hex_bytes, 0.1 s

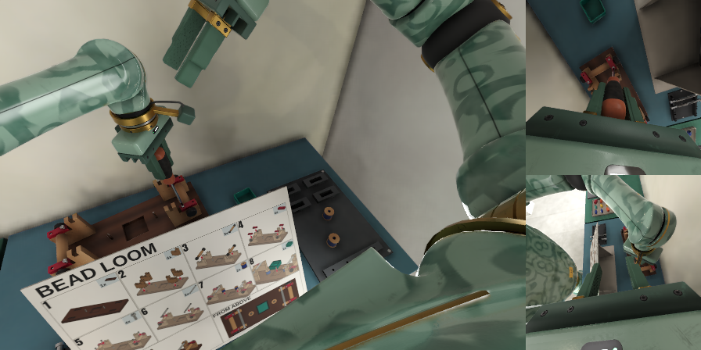R -105 140 296, -61 70 -36, -51 0 86, 44. L -214 373 328, 0 100 0, -18 0 -98, 29. Base. Head -31 50. Camera 608, 0 77 64, 100 0 0

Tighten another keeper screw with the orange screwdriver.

8008008008008008009998008008007F780254BD46800800800800800
